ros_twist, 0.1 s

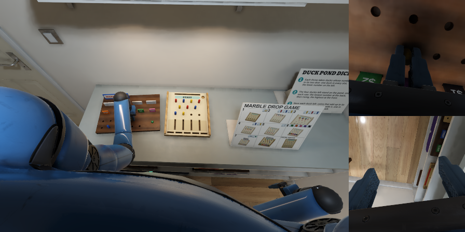R 235 -438 127, 0 0 -100, 82 58 0, 94. L 451 431 38, 0 0 -100, -35 94 0, 12. Base. Camera 94 20 876, 48 15 -87, 30 -95 0

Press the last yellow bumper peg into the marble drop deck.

right_twist: {linear: {x: 0.000, y: 0.000, z: 0.000}, angular: {x: 0.00, y: 0.00, z: 0.00}}
right_gripper: {position: 0.094}
left_twist: {linear: {x: 0.000, y: 0.000, z: 0.090}, angular: {x: 0.00, y: 0.00, z: 0.00}}
left_gripper: {position: 0.000}
cmd_vel: {linear: {x: 0.000, y: 0.000}, angular: {z: 0.00}}
